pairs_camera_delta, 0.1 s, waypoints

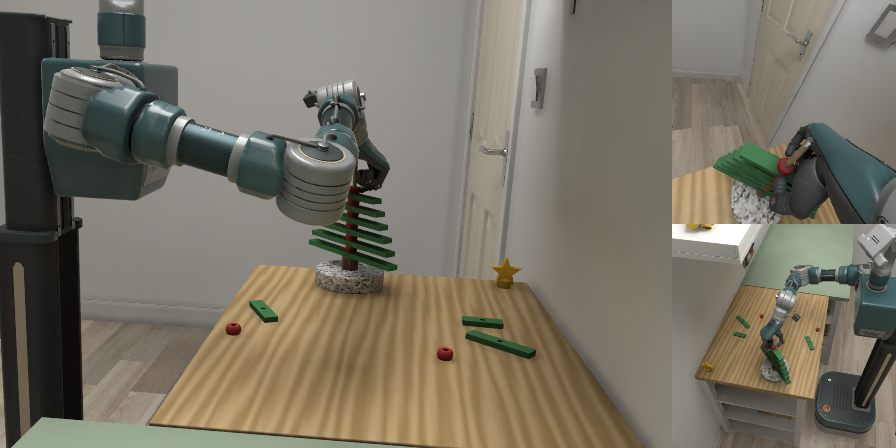R 35 -57 1358, -22 89 39, 76 -10 65, 19, tips 16 23 108, 17 69 108, 6 44 66, -10 42 59, -22 41 53. Base. Camera 409, 5 -98 -21

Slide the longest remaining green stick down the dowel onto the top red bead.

position x=+0 y=+0 z=+0 rotation rx=-0.1 ry=-0.1 rz=-0.1 grip=+3 thumb thumb_x=+0 thumb_y=-2 thumb_z=+0 index index_x=+0 index_y=+4 index_z=+0 middle middle_x=+0 middle_y=+0 middle_z=+6 ring ring_x=+0 ring_y=+0 ring_z=+4 little little_x=+0 little_y=+0 little_z=+3 | base forward=+0 left=-1 turn_left=+0.0
